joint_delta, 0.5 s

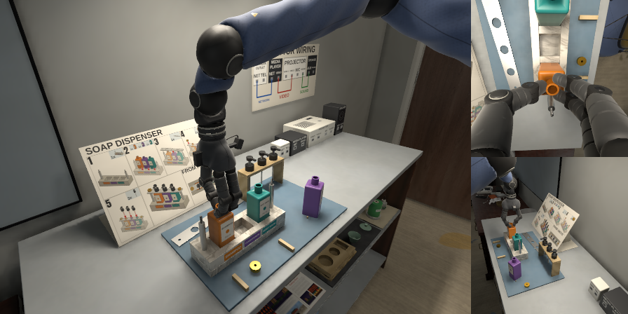R joints 120 -11 -106 90 -68 31 7, 615 321 979, -4 -1 -100, -100 -8 4, 8, tips 0 -15 175, 15 14 177, -15 16 177. Torso joints 582. Base. Camera 165 552 1341, 77 -48 -42, -54 -84 -3

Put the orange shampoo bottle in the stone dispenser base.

R502499502498496506498492t500501500i500499500m500500501 B500500500
